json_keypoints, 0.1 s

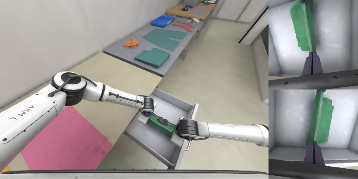R 327 -242 737, 19 -13 -97, 81 -54 23, 2. L 427 -90 737, 19 -13 -97, -81 54 -23, 2. Base. Head 0 50. Camera 147 0 1373, 64 0 -77, 0 -100 0
{"right": {"points": [303.6, -226.1, 853.7, 317.6, -236.0, 734.5, 335.6, -248.1, 739.7]}, "left": {"points": [404.2, -74.2, 853.9, 417.8, -84.0, 734.6, 435.9, -96.2, 739.8]}, "base": [0.0, 0.0, 0.000], "head": [0.001, 0.874]}

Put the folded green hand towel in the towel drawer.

{"right": {"points": [290.1, -217.1, 835.2, 302.4, -225.9, 715.6, 321.1, -238.4, 720.6]}, "left": {"points": [391.3, -66.0, 835.4, 404.5, -74.6, 715.9, 421.5, -86.0, 720.5]}, "base": [-0.1, -0.2, 0.000]}
